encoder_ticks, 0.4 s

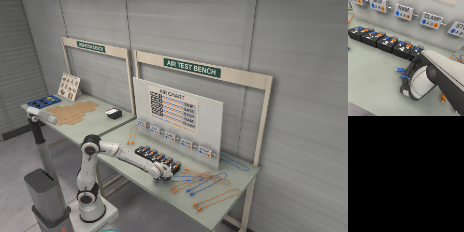R joints 44 7 121 38 60 -88, 503 -183 849, 0 37 -93, 100 1 0, 0, tips 25 51 154, 26 79 156, 9 64 90, -15 60 80, -31 60 72. Torso joints 368. Base. Camera -444 -1140 2063, 68 57 -46, 63 -77 -2
2548,2129,3419,2485,2728,1041,0,25,51,154,26,79,156,9,64,90,-15,60,80,-31,60,72,368,0,0,2048

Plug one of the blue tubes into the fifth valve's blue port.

2548,2101,3396,2442,2765,1082,0,25,61,151,28,69,152,9,65,88,-15,62,78,-31,60,71,368,0,0,2048
